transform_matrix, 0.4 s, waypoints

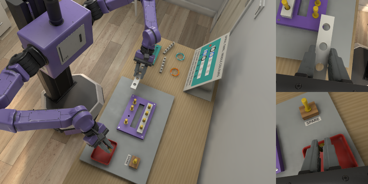R 592 -313 85, 66 0 -75, 0 -100 0, 12. L 498 77 117, 12 -53 -84, -98 -21 0, 27. Base. Camera 745 -526 1057, -18 47 -86, 83 54 12
right matrix: 0.750 0.000 0.661 0.592 0.002 -1.000 -0.003 -0.313 0.661 0.004 -0.750 0.085; gripper: 0.012
left matrix: 0.179 -0.977 0.119 0.498 -0.818 -0.215 -0.533 0.077 0.546 -0.002 -0.838 0.117; gripper: 0.027
base: 0.000 0.000 0.000

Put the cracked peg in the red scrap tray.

right matrix: 0.750 0.000 0.661 0.592 0.003 -1.000 -0.002 -0.312 0.661 0.003 -0.750 0.067; gripper: 0.000
left matrix: 0.178 -0.977 0.118 0.498 -0.819 -0.214 -0.532 0.077 0.545 -0.002 -0.838 0.117; gripper: 0.015
